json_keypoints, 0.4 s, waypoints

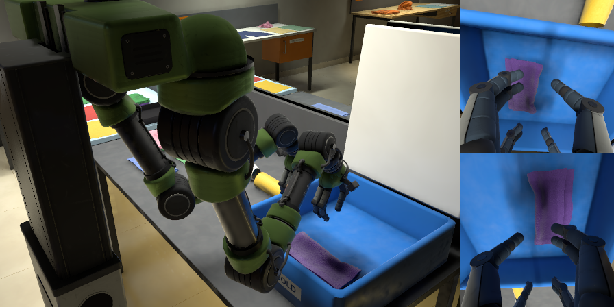R 566 -80 987, 0 0 -100, -100 0 0, 44, tips 0 -31 145, 12 30 147, -12 30 147. L 566 55 987, 0 0 -100, 100 0 0, 44, tips 0 31 145, 12 -30 147, -12 -30 146. Base. Camera -239 -731 1644, 53 74 -42, 80 -59 -4
{"right": {"points": [565.5, -79.9, 1107.1, 597.8, -79.7, 987.1, 533.8, -79.6, 987.0], "thumb": [0.0, -31.2, 145.3], "index": [11.5, 30.0, 146.6], "middle": [-11.5, 29.7, 146.7]}, "left": {"points": [565.9, 54.2, 1107.4, 598.2, 54.5, 987.5, 534.3, 54.6, 987.3], "thumb": [0.0, 31.2, 145.3], "index": [11.5, -30.0, 146.6], "middle": [-11.5, -29.5, 146.3]}, "base": [0.0, 0.0, 0.000]}

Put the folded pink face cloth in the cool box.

{"right": {"points": [565.5, -78.8, 1107.1, 597.8, -78.9, 987.1, 533.7, -78.9, 987.0], "thumb": [0.0, -31.1, 145.4], "index": [11.5, 29.8, 146.6], "middle": [-11.5, 30.4, 146.6]}, "left": {"points": [565.9, 55.3, 1107.4, 598.1, 55.2, 987.5, 534.5, 55.4, 987.3], "thumb": [0.0, 31.1, 145.4], "index": [11.5, -30.6, 146.4], "middle": [-11.5, -29.4, 146.4]}, "base": [0.0, 32.8, 0.000]}
